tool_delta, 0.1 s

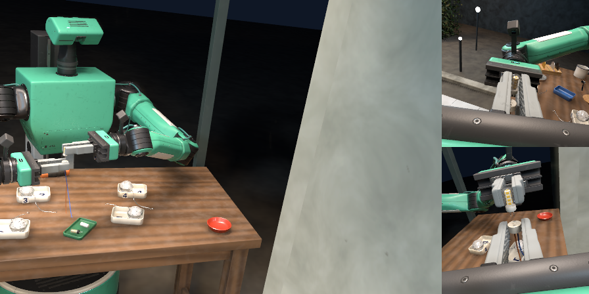R -345 554 1146, 83 0 56, 56 0 -83, 17. L -334 511 1154, -81 1 -58, -58 0 81, 11. Base. Camera 787, 5 36 93, 99 -15 0

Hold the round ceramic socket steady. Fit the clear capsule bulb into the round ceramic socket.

R500500500500500500492 L500500500500500500496 B500500500
